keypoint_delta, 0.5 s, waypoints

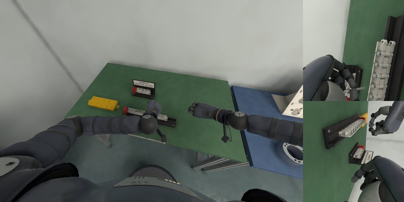R 251 540 344, 3 64 77, -100 0 4, 25, tips 15 19 124, 15 74 125, 7 44 74, -10 40 66, -22 39 59. L -9 550 333, -39 80 45, -68 7 -73, 0, tips 18 -36 106, 20 -51 108, 6 -44 68, -10 -42 60, -22 -40 54. Base. Head 7 54. Camera 651, 0 81 59, 100 0 0

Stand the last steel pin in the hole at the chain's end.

R500500500t500500500i500501500m500500499r500500499l500500500 L563529457542458581553458564t501496499i500503498m500500500r500500500l500500500 B500500500
